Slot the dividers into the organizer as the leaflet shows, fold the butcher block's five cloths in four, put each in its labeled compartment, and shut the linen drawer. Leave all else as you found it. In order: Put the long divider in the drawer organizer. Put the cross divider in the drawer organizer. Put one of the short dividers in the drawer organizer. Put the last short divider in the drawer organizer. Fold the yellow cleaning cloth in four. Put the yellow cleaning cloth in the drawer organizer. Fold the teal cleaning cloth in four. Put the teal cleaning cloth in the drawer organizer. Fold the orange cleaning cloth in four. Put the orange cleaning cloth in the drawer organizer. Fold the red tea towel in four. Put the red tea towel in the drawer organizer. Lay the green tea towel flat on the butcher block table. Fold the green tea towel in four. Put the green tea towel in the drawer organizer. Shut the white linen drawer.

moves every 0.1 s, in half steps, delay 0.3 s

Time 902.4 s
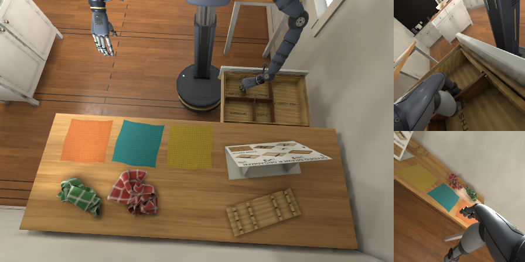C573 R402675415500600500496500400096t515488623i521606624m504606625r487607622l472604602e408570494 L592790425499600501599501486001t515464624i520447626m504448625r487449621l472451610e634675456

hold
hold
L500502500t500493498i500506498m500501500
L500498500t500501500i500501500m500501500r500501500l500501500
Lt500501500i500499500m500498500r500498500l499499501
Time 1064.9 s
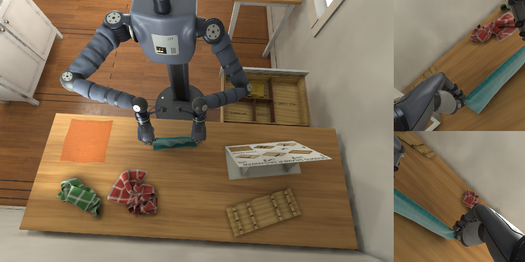C573 R446732311500600497511497401000t514537625i522550626m504549625r487547621l473549609e366674363 L502735314500600500506500600000t515461625i521449626m504452625r487453622l472451609e567716379

R499500487 L498498470
R500498483 L498498463
R500498483 L497500464
R499500487 L498502477
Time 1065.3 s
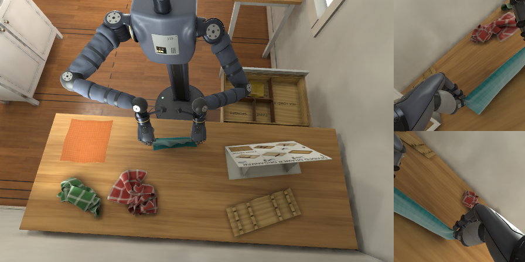C573 R446732310500600497511497401000t514537625i522550626m504549625r487547621l473549609e367675363 L502735311500600500506500600000t515461625i521449626m504452625r487453622l472451609e566716377

R500502493 L499502487
R499504497 L500504493
R499506497 L500504493
R499510502e500500500 L500510500
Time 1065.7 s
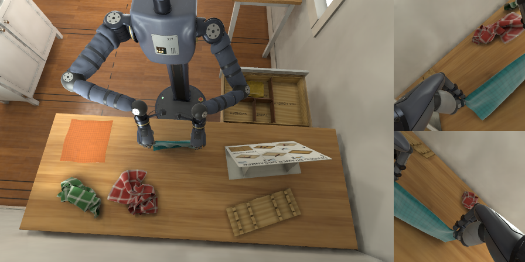C573 R446732307500600497511497401000t514537625i522550626m504549625r487547621l473549609e367675362 L501735306500600500507500600000t515461625i521449626m504452625r487453622l472451609e564716375

R500512507e500498500 L501514510
R500510517 L502514523
R502512530 L502512533
R503516545 L503516545
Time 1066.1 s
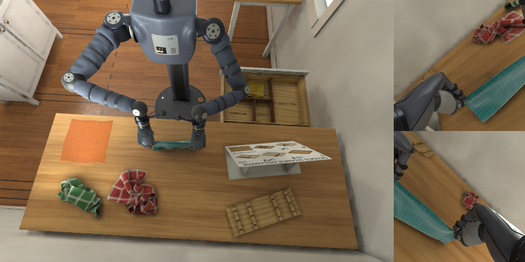C573 R446733307500600497511497401000t514537625i522550626m504549625r487547621l473549609e367675362 L501737305500600500507500600000t515461625i521449626m504452625r487453622l472451609e564716375

R502520554 L503518553
R502526554 L503524550
R501530549 L503526543
R501534544e497516505 L502528540
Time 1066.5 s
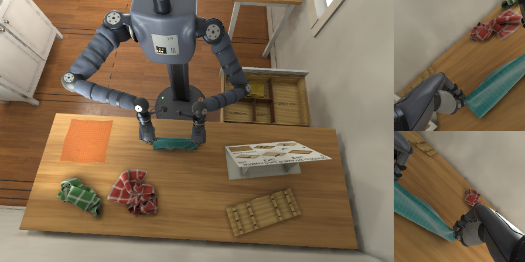C573 R446736314500600497511497401000t514537625i522550626m504549625r487547621l473549609e366676363 L502740313500600500506500600000t515461625i521449626m504452625r487453622l472451609e566718380

R504534541 L502528537
R504536534 L502528530
R501536527 L500528524
R500536522 L501528520
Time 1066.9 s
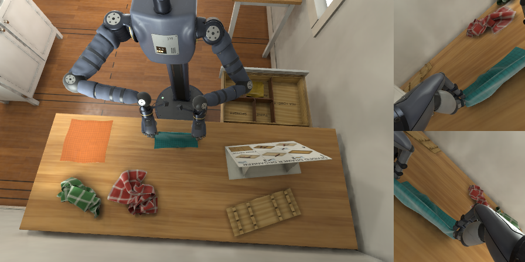C573 R447743324500600497511497401000t514537625i522550626m504549625r487547621l473549609e365681365 L502746322500600500506500600000t515461625i521449626m504452625r487453622l472451609e570720386

R501536520 L502528518
R502530516 L500524514
R501522510 L501518510e507500507
R500520507 L500514507
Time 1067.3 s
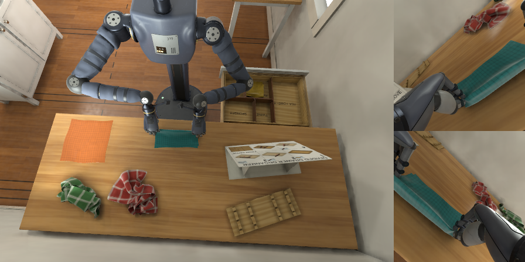C573 R447752331500600497511497401000t514537625i522550626m504549625r487547621l473549609e365687366 L502753328500600500506500600000t515461625i521449626m504452625r487453622l472451609e572723393

R500518507e503504499 L501512506
R499510504 L499508504
R500502500
hold
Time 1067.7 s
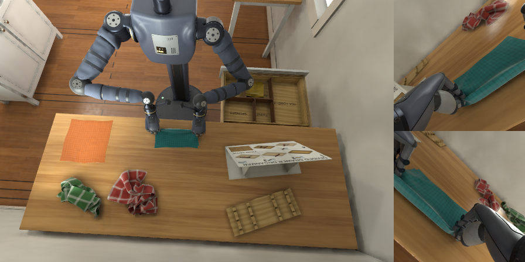C573 R447756333500600497511497401000t514537625i522550626m504549625r487547621l473549609e365689367 L502756329500600500506500600000t515461625i521449626m504452625r487453622l472451609e573723394

hold
Rt502516495i498491496m501496498 L502500501
R499500502t502510496i499497498m500502499r500505501l499505501 L501500503t501491497i500504499m500497500r500495500l499496500
R500502507t501498499i499511502m500511500r499514501l498511501 L501502506t500503499i500492500m500488500r499486501l499490501
R501502510t501490500i499515500m500516500r499517500l499518501 L502502508t500512500i500485500m500486500r499483500l499483500
R499502512t500487500i499517500m500516500r501512500l500513500 L501500513t500514500i499484499m500484500r501488500
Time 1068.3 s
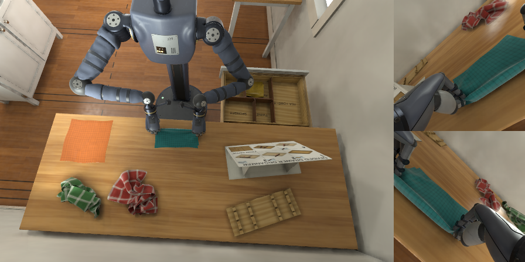C573 R447757333500600497511497401000t514537625i522550626m504549626r487547621l473549609e366689366 L502756330500600500506500600000t515461625i521449626m504452625r487453622l472451609e573723394

R501500513t500490501i500510499m500509500r501509499l501506499 L500500514i500489499r501491499l500490499
R500498514t500496500i500504499l501505499 L500498514t500504500i500496500l501494500
R503494514r500503500 L501496513r500497500
R501488510 L501488510
